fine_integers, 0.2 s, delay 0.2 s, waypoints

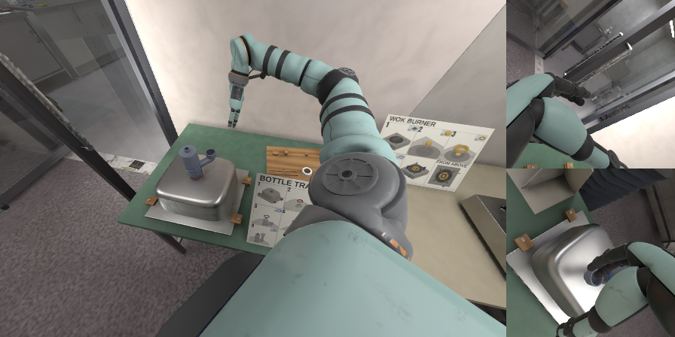R 495 -414 343, 39 -14 -91, -54 77 -35, 69, tips 12 -2 104, 18 80 106, 4 80 106. L 480 149 432, 43 -90 10, -88 -39 27, 81, tips 13 10 103, 18 -89 104, 3 -89 105. Base. Head -46 49. Camera 73 -57 708, 42 -47 -78, -72 -70 4
49513,-41396,34266,-8997,26288,-3727,6933,1240,-172,10444,1806,8044,10561,378,7998,10559,48005,14872,43228,14945,-6785,13824,8060,1268,1026,10333,1784,-8898,10428,341,-8947,10526,0,0,0,-8022,8525

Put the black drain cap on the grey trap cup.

45639,-50407,32905,-12671,25069,-6176,6970,1222,-268,10438,1803,8039,10563,473,7922,10552,48015,14945,43219,14939,-6781,13834,8060,1267,1024,10334,1784,-8896,10429,341,-8945,10526,1,-37,9,-8011,8520
